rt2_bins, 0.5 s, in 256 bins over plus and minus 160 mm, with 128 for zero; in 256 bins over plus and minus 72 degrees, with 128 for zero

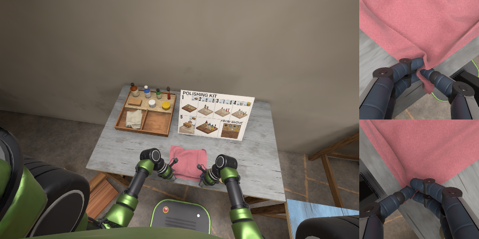R 325 -91 23, 18 19 -97, 89 -45 8, 0, tips 0 -15 143, 12 -4 143, -12 -5 144. L 320 94 23, 19 -18 -97, -69 -72 0, 0, tips 0 10 144, 12 -2 145, -12 -1 146. Base. Camera 99 11 977, 52 8 -85, 16 -99 0

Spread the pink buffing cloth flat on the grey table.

0 140 128 126 128 128 128 246 128 104 141 128 158 140 128 160 140 139 128 126 128 128 128 255 128 158 144 128 98 140 128 96 141 128 128 128
